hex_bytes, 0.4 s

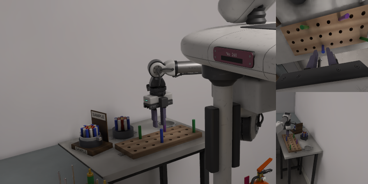R 56 475 1395, 0 100 0, 83 0 56, 28. Camera 576, -1 24 97, 100 6 0

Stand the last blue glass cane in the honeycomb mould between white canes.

7A081C8A1807800801BE3
